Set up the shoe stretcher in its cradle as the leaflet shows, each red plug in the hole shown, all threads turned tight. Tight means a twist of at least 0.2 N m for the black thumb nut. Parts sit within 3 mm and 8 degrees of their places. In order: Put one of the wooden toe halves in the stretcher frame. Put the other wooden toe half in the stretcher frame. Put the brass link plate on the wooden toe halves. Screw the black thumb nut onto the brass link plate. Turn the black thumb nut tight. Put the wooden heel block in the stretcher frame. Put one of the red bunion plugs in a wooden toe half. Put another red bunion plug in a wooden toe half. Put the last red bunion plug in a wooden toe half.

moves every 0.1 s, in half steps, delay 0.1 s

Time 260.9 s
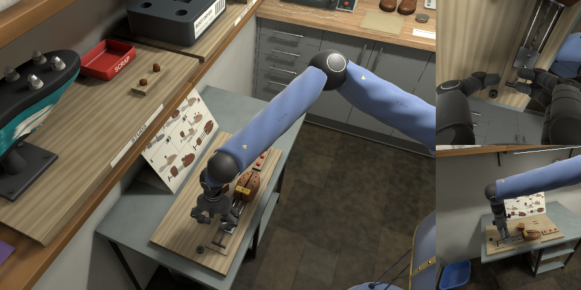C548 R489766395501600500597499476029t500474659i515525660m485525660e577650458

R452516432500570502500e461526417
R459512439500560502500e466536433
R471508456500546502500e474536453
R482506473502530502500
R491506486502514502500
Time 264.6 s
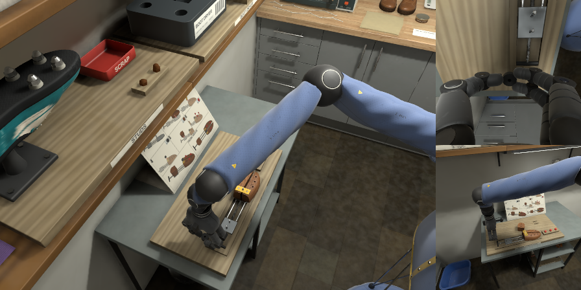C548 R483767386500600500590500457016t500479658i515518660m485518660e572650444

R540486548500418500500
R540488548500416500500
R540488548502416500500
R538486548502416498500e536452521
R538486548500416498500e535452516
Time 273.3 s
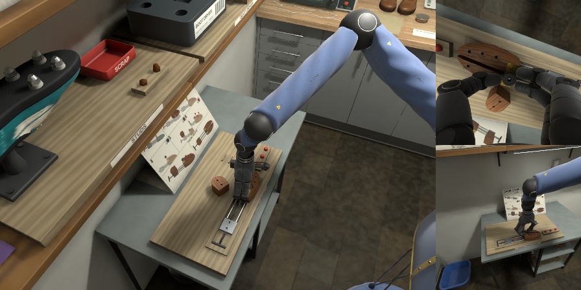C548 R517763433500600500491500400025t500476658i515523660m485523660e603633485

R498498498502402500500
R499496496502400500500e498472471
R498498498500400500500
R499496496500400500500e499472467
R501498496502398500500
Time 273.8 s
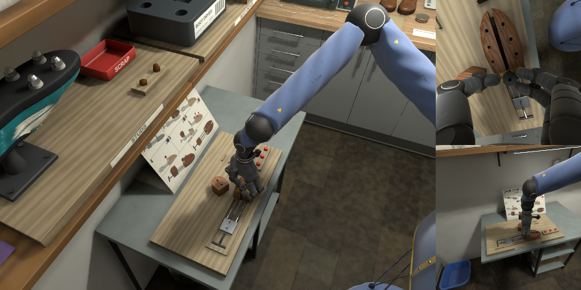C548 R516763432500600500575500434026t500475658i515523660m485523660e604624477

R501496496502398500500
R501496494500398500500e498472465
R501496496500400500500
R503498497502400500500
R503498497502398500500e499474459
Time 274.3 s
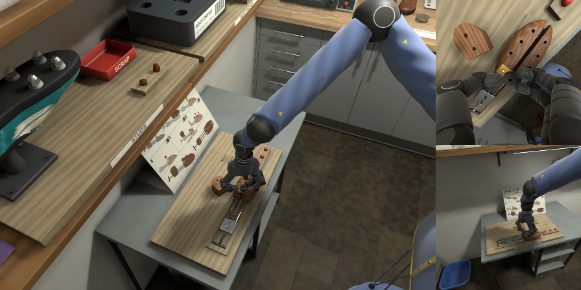C548 R516763432500600500597500526026t500475658i515523660m485523660e604615467

R503496495500398500500
R503496497500404500500
R503498497500406500500e499492479
R501498496500408502500e497500493
R502498498502408500500e498504502
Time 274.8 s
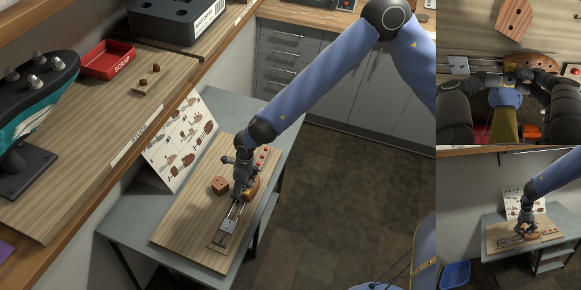C548 R516763431500600500535500594026t500475658i515523660m485523660e605609456

R502498498502408500500e497506505
R503498497500408500500e495506505
R502498498500410500500t500504500i500496500m500496500e495506505
R502500498502424500500t500505500i500495500m500495500e495508503
R502500498502444500500i500495500m500495500e495508503
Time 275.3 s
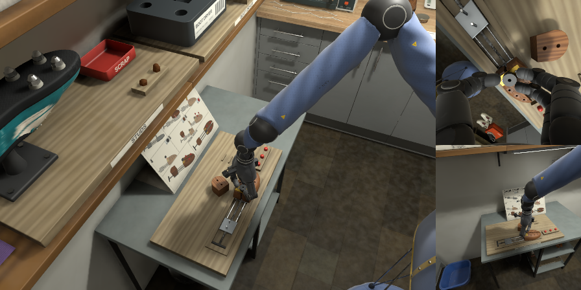C548 R517763432500600500450500587025t500475658i515523660m485523660e605608457

R503498497500470500500t500500501i500495500m500495500
R503498497500490500500t500498500i500499500m500501500
Rt500501499i500499499m500499499
R501498496t500504498i500497498m500497498
R501498496500504500500i500496498m500496498e493512511
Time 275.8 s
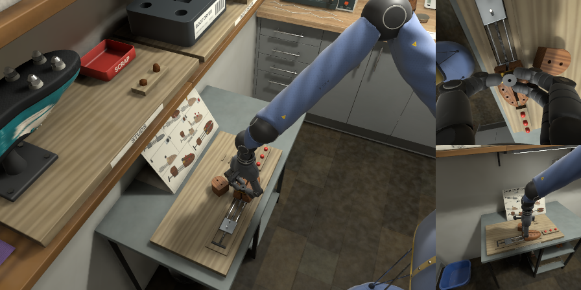C548 R517764432500600500429500570019t500478658i515519660m485519660e605608457

R501498496500524500500t500502499i500497499e493534548
R500498498500550500500t500503499i500496499m500496499e492564587
R498498498500576500500m500495498e490582598
R498496498500594500500t500505498i500495498m500494498
R499496496500600500500m500495498
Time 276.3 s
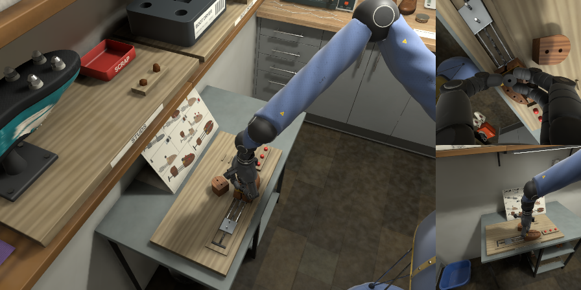C548 R517764432500600500457500590016t500479658i515518660m485518660e604619472

R499498494500600500500i500495498m500495498
R499498496498598500500t500505498
R498498498498598500500
R498498498500598500500e491534521
R500498498500598500500
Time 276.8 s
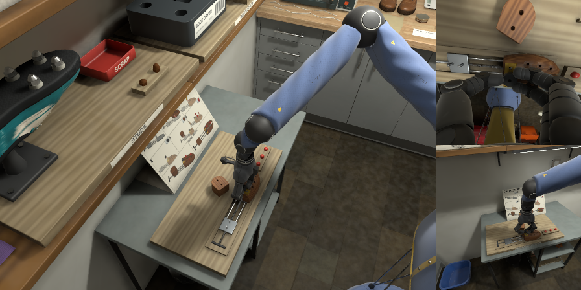C548 R516764432500600500548501588015t500480658i515517660m485518660e603630483

R500498498500598500500
R500498498498598500500e491538521
R500498498498598500500
R500498498500594500500
R500498498500588500500e493528513
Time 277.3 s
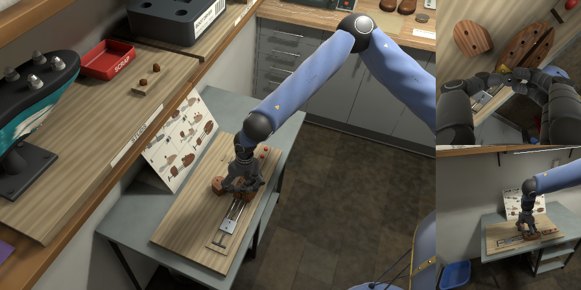C548 R516764432500600499599500513015t500480658i515517660m485518660e602639489

R500498498500586500500e495512503
R500498498500590500500
R502498498500594500500e495526511
R502498498498596500500
R502498498498598500500e495530513
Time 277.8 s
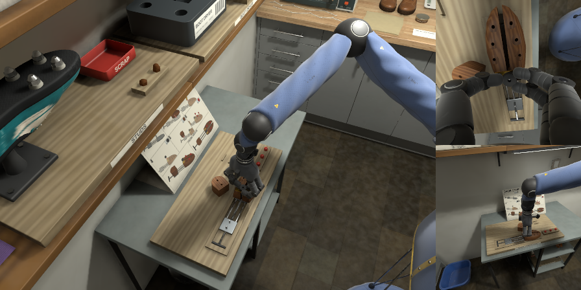C548 R516764432500600500574500432015t500480658i515517660m485518660e602644492

R502498498500598500500
R502498498500594500500
R502498498498594500500e493530511
R502498498498594500500
R503498497500594500500
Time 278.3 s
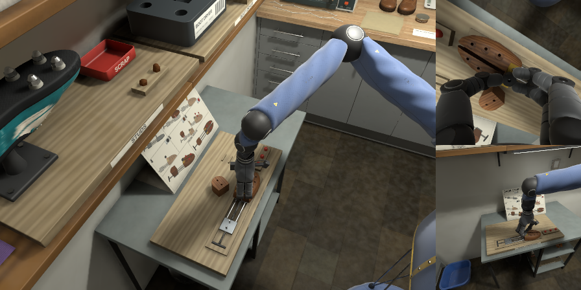C548 R517764433500600500491500400015t500480658i515517660m485518660e601651496

R503498497500594500500e494526507
R503498497500594500500
R503498497498592500500
R501498496498590500500e494526507
R501498494500588500500e497502497
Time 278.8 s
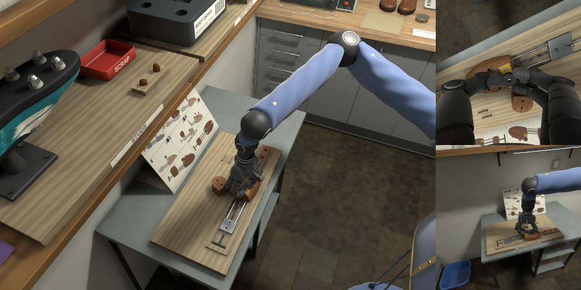C548 R517764432500600500416500445015t500480658i515517660m485518660e600658498

R501498494500578500500e502464484
R501498494500566500500e506438475
Rt500503498i500498499m500498499e505446477
R502498498500486500500t500500501i500500501m500499500
R502498500500446500500t500498500i500502500m500501500e504482493
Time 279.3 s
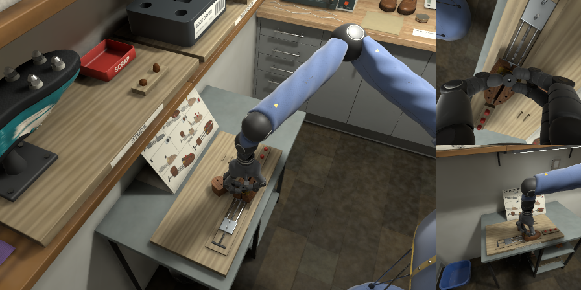C548 R517764432500600501400500506015t500479658i515517660m485518660e601649494

R500498500500420500500t500497500i500503500m500503500
R500496498500406500500t500496500i500504500m500504500e503476488
R500496500502402500500i500503500m500504500
R500494500502402500500i500503500e504474484
R500494500500404500500m500502500
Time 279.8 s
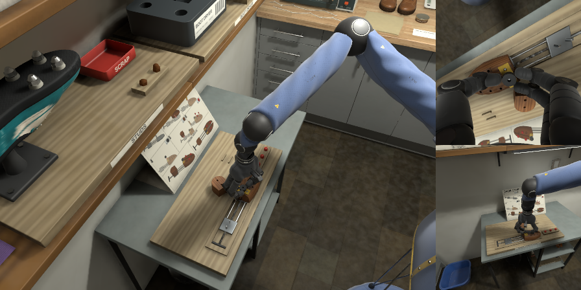C548 R517764432500600500422500437024t500475658i515521660m485522660e602642491

R500494498500404500500e502474482
R498496498502404500500
R498498498502404500500e499472477
R498498498500404500500
R498496498500404500500
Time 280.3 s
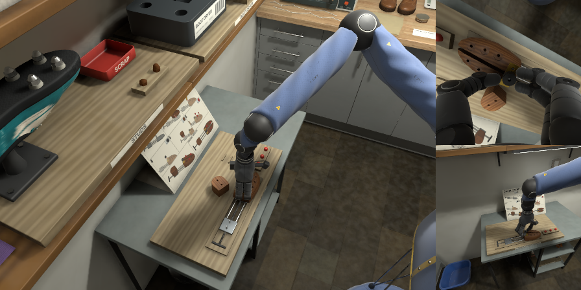C548 R516764433500600500504500400026t500474658i515523660m485523660e603633485

R499498496502402500500e500472473
R499496496502400500500
R499496496502398500500e501470469
R500496498500398500500
R501496496500400500500e499470467
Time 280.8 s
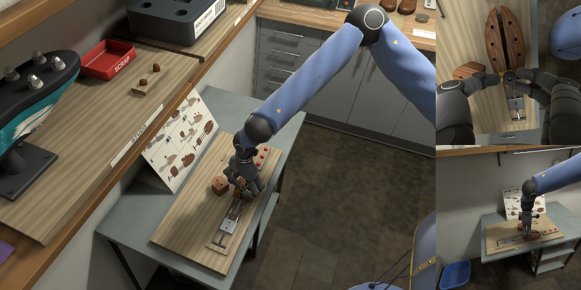C548 R516764432500600500584500445026t500474659i515523660m485523660e603625477

R501496496502400502500
R501498494502398500500
R501498494500398500500e499474461
R501498496500400500500
R503496497502400500500
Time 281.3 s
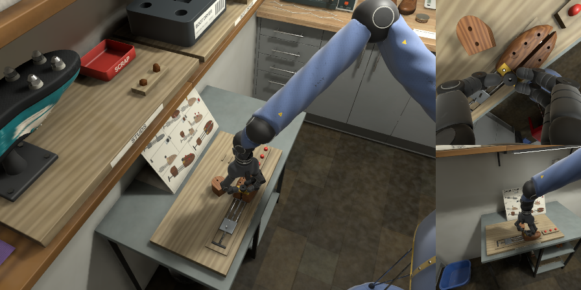C548 R516764432500600500592500539026t500474659i515523660m485523660e604615466

R505496497502400500500
R503496497500402500500
R503498497500406500500e497490477
R502498498500408500500e497498493
R502496498500408500500e497504503
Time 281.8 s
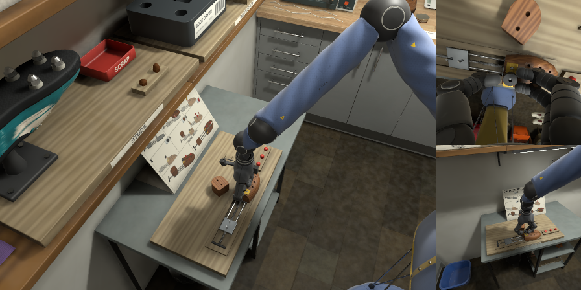C548 R516764431500600500523500597026t500474659i515523660m485523660e604609456

R502498498500408500500e497506505
R503500497502408500500e497506503
R503500497502412500500t500506500i500495500m500495500e497506503
R502498498500426500500e497506505
R502498500500446500500i500495500m500495500e495506505
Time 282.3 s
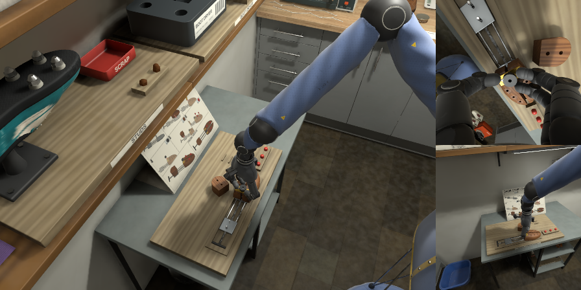C548 R517764431500600500440500580025t500476659i515522660m485523660e605609456

R502498498500472500500t500499500i500495500m500495500
Ri500495500m500500499
Rt500500499i500499499m500499499
R501498496502500500500t500504498i500498498m500498498
Rt500506497i500497497m500495498
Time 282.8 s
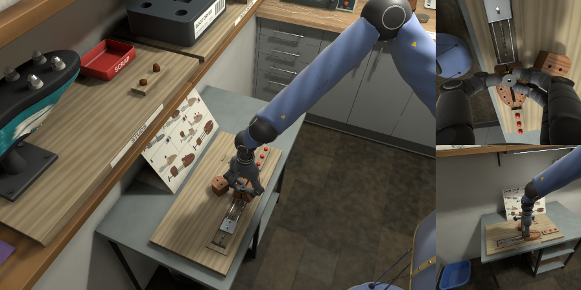C548 R517764432500600500422500562018t500478659i515517661m485519660e605609457

R501498496500504500500e497512514
R500498498500524500500t500508496i500493497m500493497e498532547
R502498500500550500500t500510495i500492496m500491496e497548569
R502498500500576500500t500511494i500491495m500490495
R500496498500594500500t500513493i500490495m500488495
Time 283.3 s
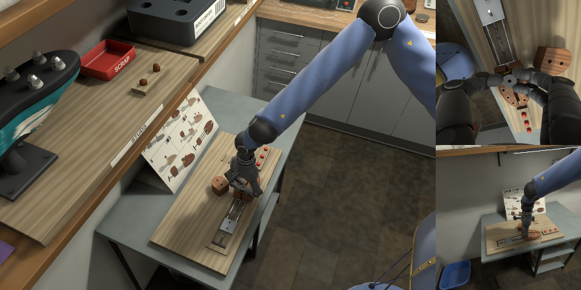C548 R517764432500600500435500576014t500480657i515516659m485518659e605614465

R499496496500600500500i500490495
R499496496498600500500t500515492i500488495m500486494
R499496496498602500500
R501498496500602500500e491536529
R501498496500600500500
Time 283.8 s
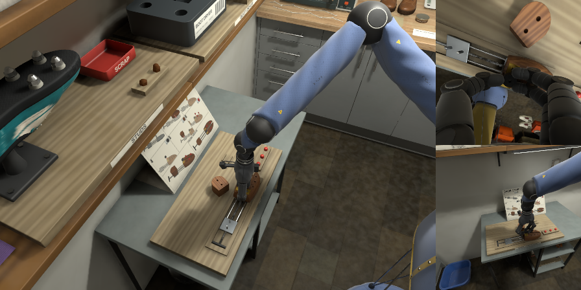C548 R516764432500600500523500597013t500481658i515515659m485517659e604624477

R501498496500600500500
R498498498500600500500e492536527
R498498498500598500500
R501498496500598500500
R501498496500596502500e495536521
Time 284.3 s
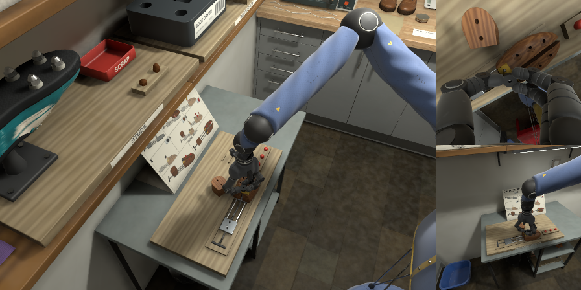C548 R516764432500600500593500537013t500481658i515515659m485517660e602632484

R498498498500596502500
R501498496500596500500
R501498496498596500500e492532517
R501498496498596500500
R501498496500598500500
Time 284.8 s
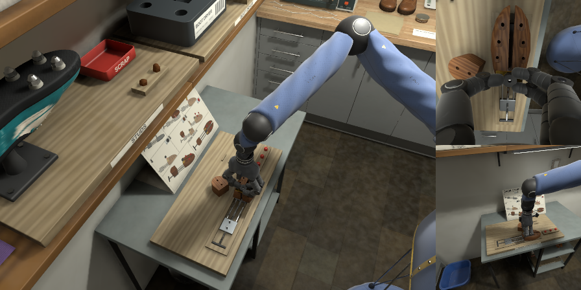C548 R516764433500600500585500448013t500481658i515515659m485517660e602641490

R499498496500598500500e493532513
R499498496500596500500
R501498496500596500500
R501498496500596500500e494528509
R501498496500596500500
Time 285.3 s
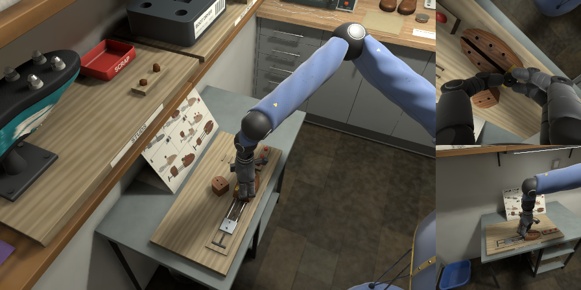C548 R516764433500600500509500400013t500481658i515515659m485517660e601650495

R501498496500596500500
R501498496500596500500e494528509
R501498496500598500500
R501498496498598500500e494526507
R501498496498594500500
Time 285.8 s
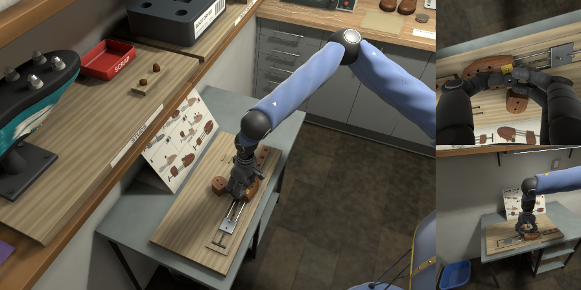C548 R517764433500600500426500433013t500481658i515515659m485517660e600656497

R503498497500592500500e495522505
R503498497500578500500e498498498
R503498497500560500500t500512494i500490496m500488494e503468488
R503498497500518500500t500505498i500496499m500495498e505448479
R500498498500472500500t500499500i500501500m500500501e505446477
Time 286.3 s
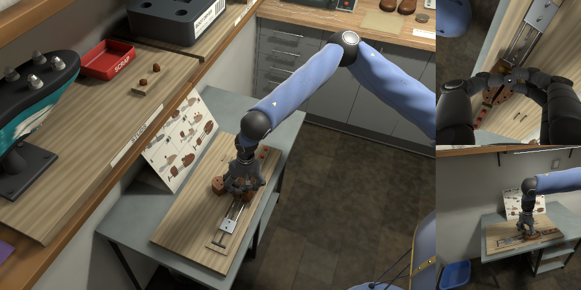C548 R517764432500600500400500504013t500481658i515515659m485517660e600656497

R500498500500436500500t500498500i500502500m500502500
R500498500500414500500t500497500i500503500m500503500e503474486
R500498500500404500500t500497499i500503499m500504499
R498496498502402500500t500496500i500506500m500505500
R498494498502406500500i500507500m500503500
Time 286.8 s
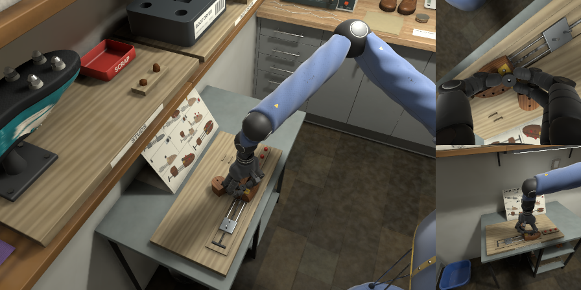C548 R517764433500600500415500447020t500477658i515519660m485520660e602644492

R500494498502410500500t500499500i500504500
R500496498502414500500t500500501
R499496496500410500500
R499498496500406500500
R499498496502404500500e499472477
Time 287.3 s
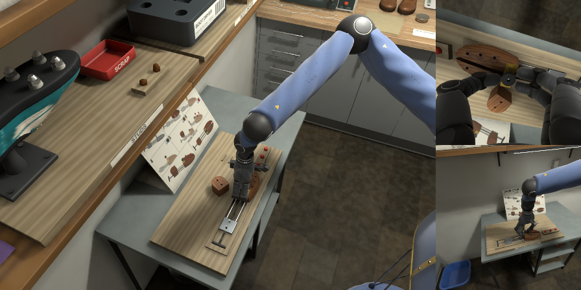C548 R516764433500600500486500401027t500474659i515524660m485523660e602639489

R501496496502404500500
R501494496502404500500
R500496498502404500500e500472475
R501498496502402500500
R501498496500400500500e498472471
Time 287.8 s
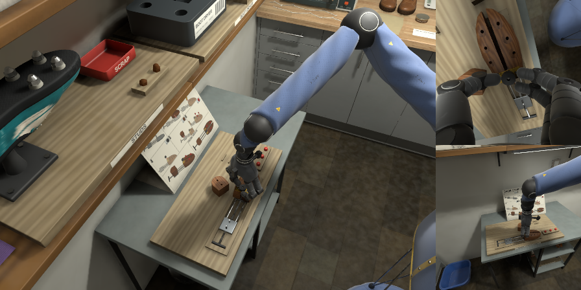C548 R516764432500600500571500429027t500474659i515524660m485523660e603630482

R501498496500400500500
R501496496502400500500
R503496497502400500500e500472465
R503496497500398500500
R503496497500398500500
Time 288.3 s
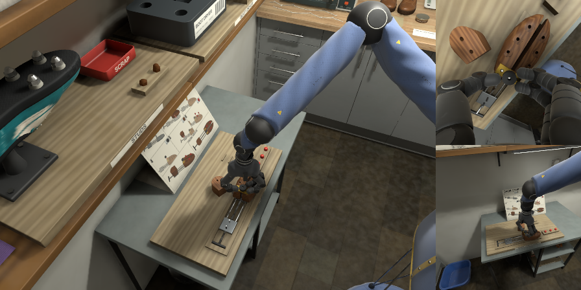C548 R516764432500600500598500518027t500474659i515524660m485523660e603621473

R503496497502400500500e498472463
R503498497502400500500
R503498497500398500500e499472459
R502498498500398500500
R502496498500402500500
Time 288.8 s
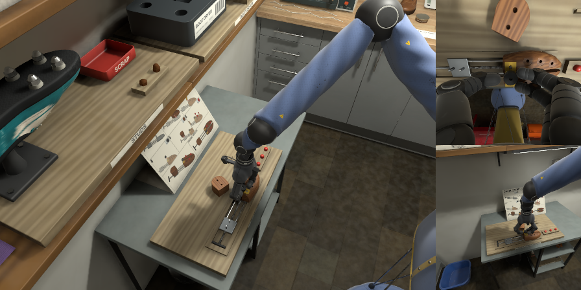C548 R517764431501600500540500592027t500474659i515524660m485523660e604612462

R502496498500406500500e499490479
R502498498500408502500e498500498
R502500500502408500500e497506505
R502500498502414500500t500506499i500496500m500495500e495508505
R502498498500428500500e495506503
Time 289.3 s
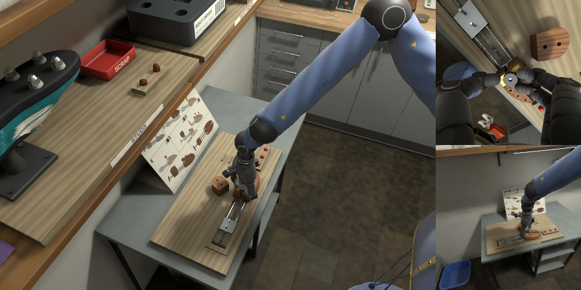C548 R517764432500600500452500588027t500474659i515524660m485523660e605609457

R502498498500448500500t500505500i500496500m500495500e495506503
R500498498500474500500t500503500i500496500m500495500
Rt500497500i500499500m500500499
Rt500502498i500497499m500497498
R501498496t500509494i500493496m500492495
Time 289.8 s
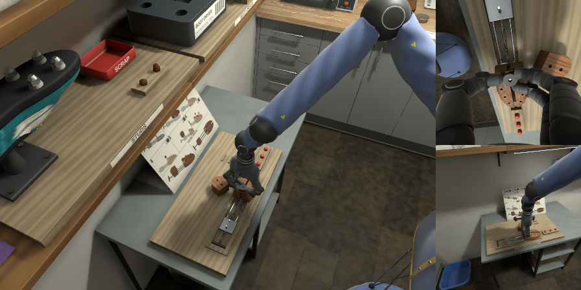C548 R517764432500600500421500562018t500479659i515520660m485518660e605609457

R501498496502506500500t500515492i500488494m500487494e495512513
R501496496502526500500t500512494i500490495m500489495e496532544
R501496496500552500500i500491496m500490496e497546567
R501496496498578500500t500512494i500489495m500489495
R499496496500596500500t500514493i500488495m500488495
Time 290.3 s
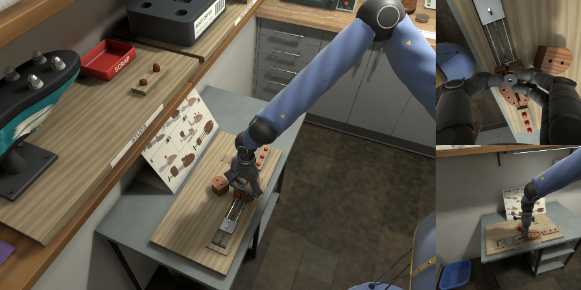C548 R517765432500600500435500576014t500481657i515518659m485516659e605614465

R499496496500602500500m500488494
R499496496500600500500t500514492
R500496498500600500500
R500496498498602500500e493536531
R500496498498602500500
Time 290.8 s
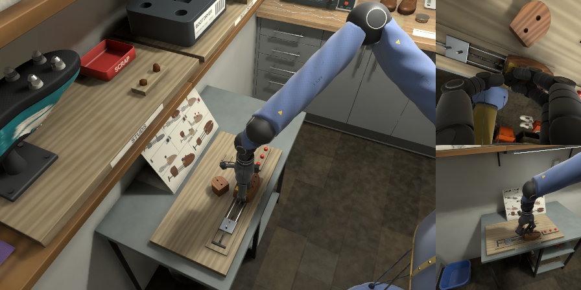C548 R517764432500600500524500597013t500481658i515518659m485516659e603624477

R498496498500602500500
R498496498500600500500e493536523
R500496498500598500500
R500496498500596500500
R500498498500596500500e493536523
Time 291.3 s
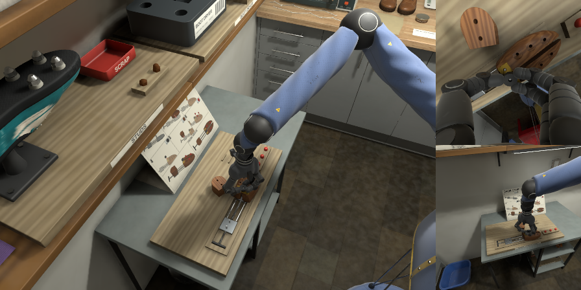C548 R516764432500600500594500535013t500481658i515518659m485516659e602633484

R500498498500598500500
R500498498500598500500e496534519
R502496498498596500500
R503496497498596500500e496532518
R500498498500596500500
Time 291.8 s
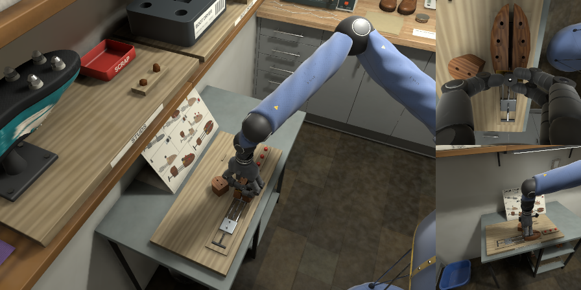C548 R516764432500600500584500446013t500481658i515518659m485516659e602642490

R500498498500596500500
R502496498500598500500e496530516
R503496497500598500500
R503496497500596500500
R501496496500596500500e495528511
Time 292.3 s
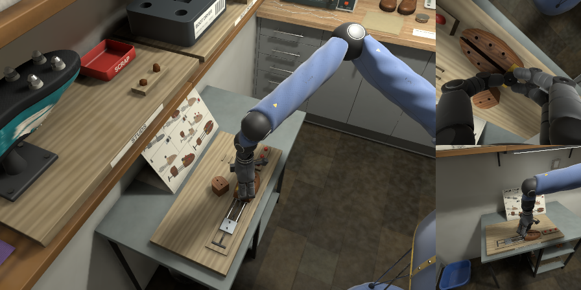C548 R516764433500600500507500400013t500481658i515518659m485516659e601649494

R501498496500598500500
R501496494500598500500e496526509
R501496494500596500500
R501496494500596500500e496524507
R501496494500594500500
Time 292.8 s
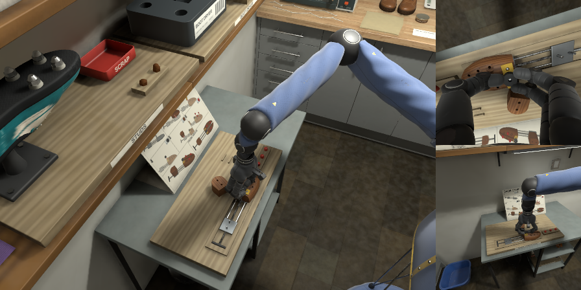C548 R517765433500600500424500435013t500481658i515518659m485516659e600657497

R501496494500590500500e497520505
R501496494500578500500e500494498
R501496494500558500500t500511494i500490495m500491495e503464486
R499496496500514500500t500504498i500496498m500496498e505442477
R499494496500468500500t500499500i500501500m500501500e505446477
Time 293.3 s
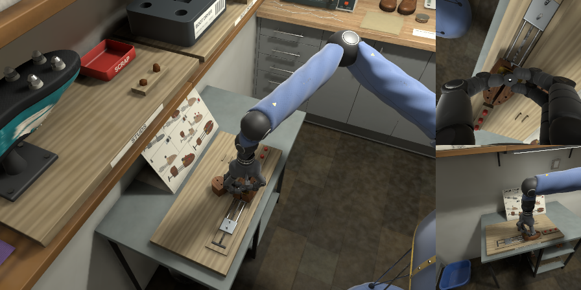C548 R517765432500600500400500506013t500481658i515518659m485516659e600656497

R500494498500432500500t500498500i500502500m500502500
R500496500500410500500t500498500i500503500m500503500e503474486
R498496500502402500500t500497500i500504500m500504500
R499494496502402500500
R500494498502406500500t500498499i500502500m500502500
